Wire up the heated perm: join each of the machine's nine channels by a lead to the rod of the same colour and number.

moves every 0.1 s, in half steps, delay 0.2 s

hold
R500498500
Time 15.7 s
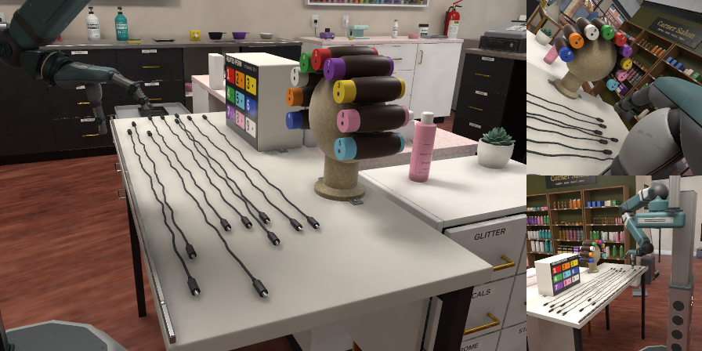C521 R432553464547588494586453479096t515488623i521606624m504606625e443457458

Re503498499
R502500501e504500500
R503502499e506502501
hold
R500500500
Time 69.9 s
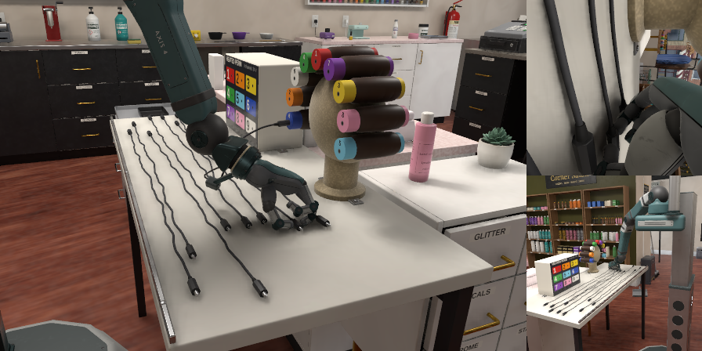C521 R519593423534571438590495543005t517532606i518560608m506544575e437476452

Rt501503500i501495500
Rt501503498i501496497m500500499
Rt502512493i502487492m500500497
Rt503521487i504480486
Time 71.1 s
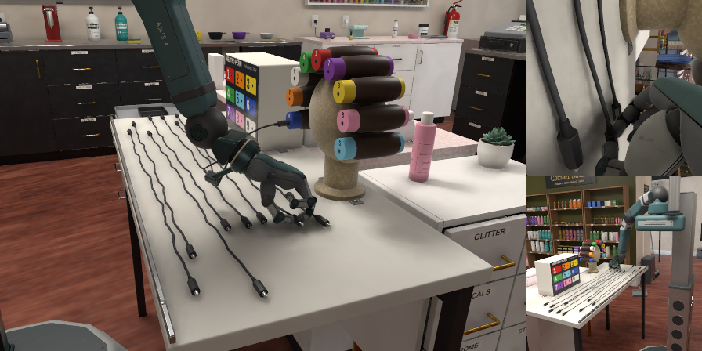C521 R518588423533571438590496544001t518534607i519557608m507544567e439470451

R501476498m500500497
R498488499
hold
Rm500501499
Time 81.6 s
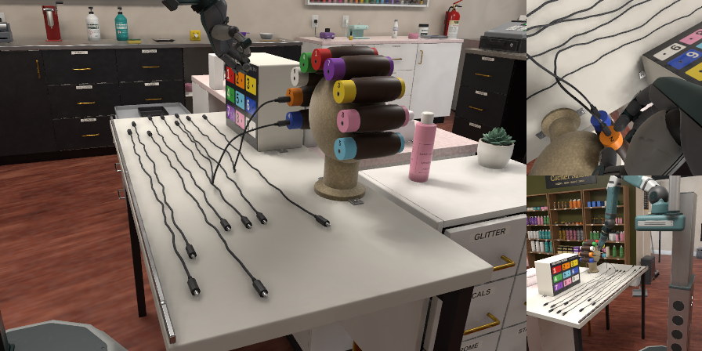C521 R496529476574548453500570571013t517527606i517567608m507544574e434397480

R522542453518532491500
R522542453519532491500
R522542453519532491500
R522542453519532491500
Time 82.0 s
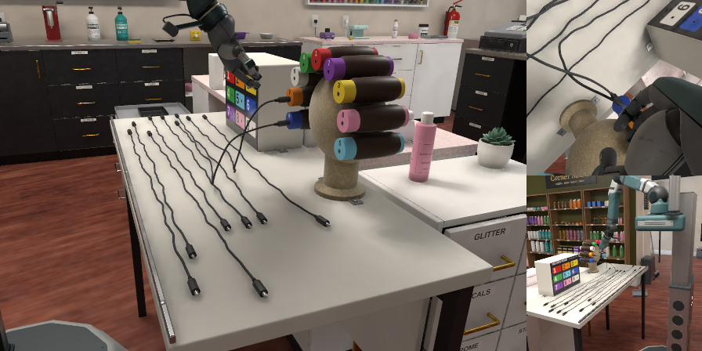C521 R500538466565550443522560577013t517527606i517567608m507544574e439406475

R522542453519532491500
R523542451518530491500
R523542451519530489500
R521544450520530490500
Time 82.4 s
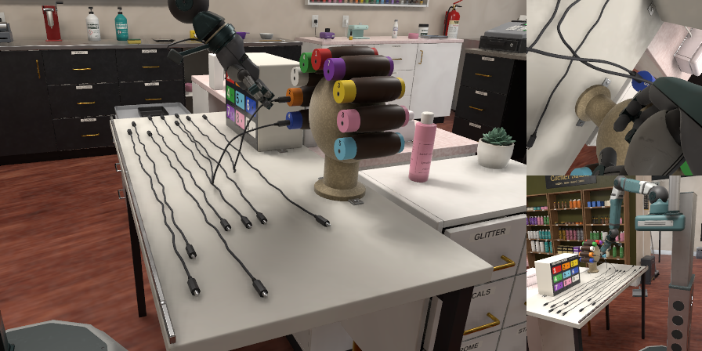C521 R505548454553555436545546577013t517527606i517567608m507544574e443416469

R520544452520530490500
R522544453521530488500
R523544451521530488500
R523544451521530488500
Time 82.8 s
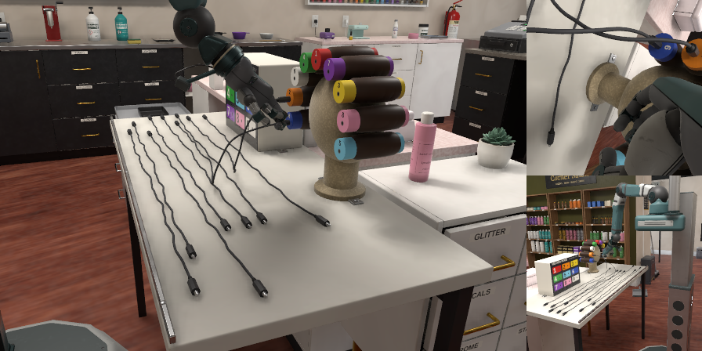C521 R509556446545560434562533571013t517527606i517567608m507544574e445427462

R521544450520528485500
R523544451520528485500
R526546450522528486500
R529548452522526486500
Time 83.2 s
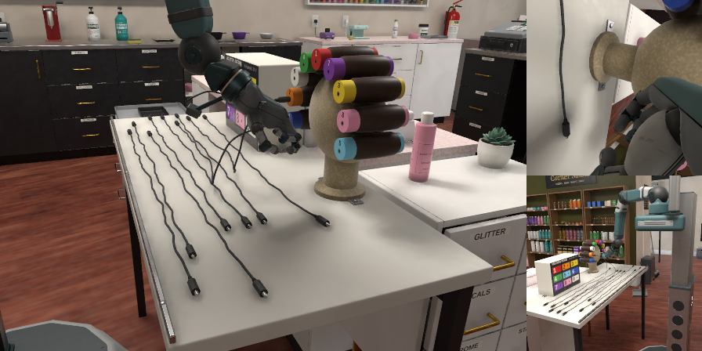C521 R514566434536567435580514558013t517527606i517567608m507544574e445440456

R538556461520524485500
R549562470518518486500
R553558485513512491500
R550548501507504494500
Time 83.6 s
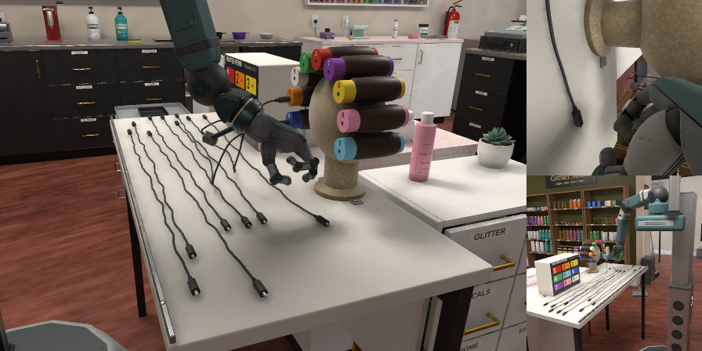C521 R522578426532572439589499546013t517527606i517567608m507544574e443456452

R541532512504500497500
R529522514501498498500
R517510510
R506504505
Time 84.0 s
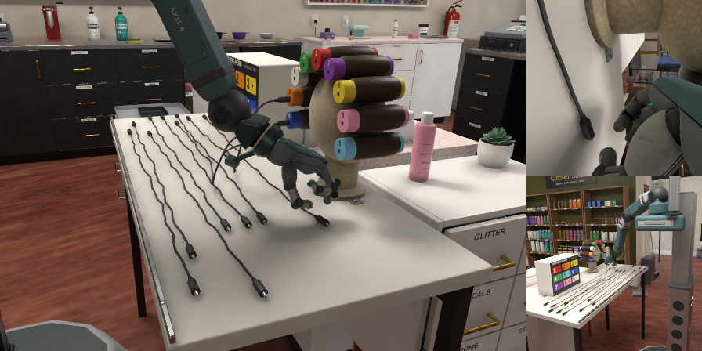C521 R529585427533574441589496545013t517527606i517567608m507544574e440471454

hold
hold
R502512501
R504526502
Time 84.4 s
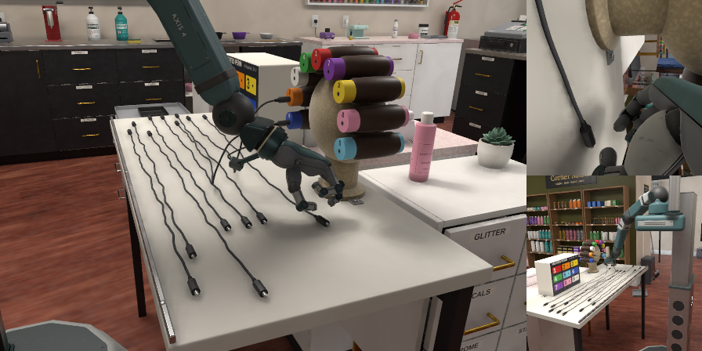C521 R530585427534573441589496545013t517527606i517567608m507544574e439472455

R502534501
R502532501
R500522500
R499510502
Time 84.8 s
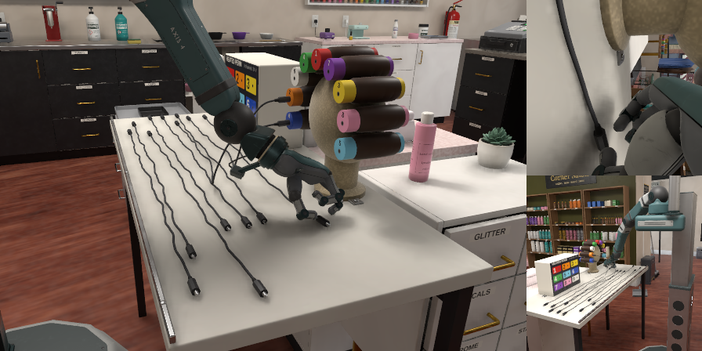C521 R530592427533574441589496545013t517527606i517567608m507544574e435482456

hold
hold
hold
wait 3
R500484500
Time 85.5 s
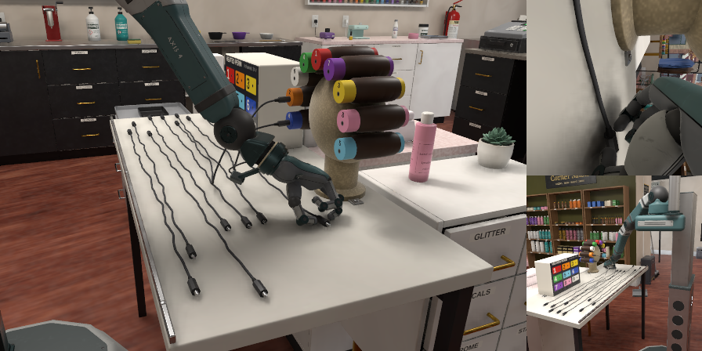C521 R530592428534573441589496545013t517527606i517567608m507544574e434484456

R500468500
R503464499
R501472498
R501482498
